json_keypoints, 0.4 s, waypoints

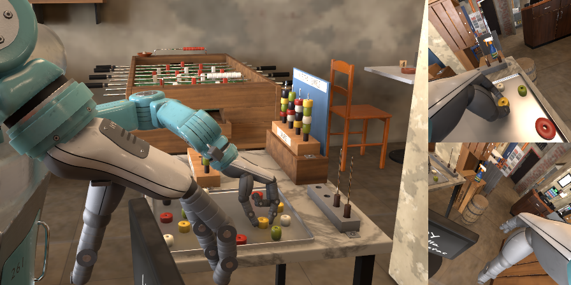R 431 -369 231, 0 0 -100, 100 0 0, 96, tips 15 -12 123, 21 106 124, 4 106 125. L 626 93 21, 9 -36 -93, -97 -24 0, 7, tips 15 -31 124, 15 -62 125, 7 -43 71. Base. Camera 457 -692 447, 9 95 -31, 100 -9 -1
{"right": {"points": [430.5, -369.2, 351.2, 372.5, -369.3, 231.2, 488.5, -369.2, 231.2], "thumb": [15.0, -12.0, 123.1], "index": [21.2, 105.6, 124.3], "middle": [4.0, 106.3, 125.3]}, "left": {"points": [615.5, 136.9, 132.1, 612.9, 90.2, 20.8, 639.3, 96.7, 20.8], "thumb": [15.3, -30.8, 123.7], "index": [15.3, -62.4, 125.1], "middle": [6.7, -43.5, 70.8]}, "base": [0.0, 0.0, 0.000]}

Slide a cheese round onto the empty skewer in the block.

{"left": {"points": [614.6, 140.3, 143.7, 615.5, 94.4, 32.3, 634.9, 99.2, 32.3], "thumb": [16.4, -43.7, 119.7], "index": [17.3, -48.5, 120.6], "middle": [6.8, -43.5, 66.3]}}
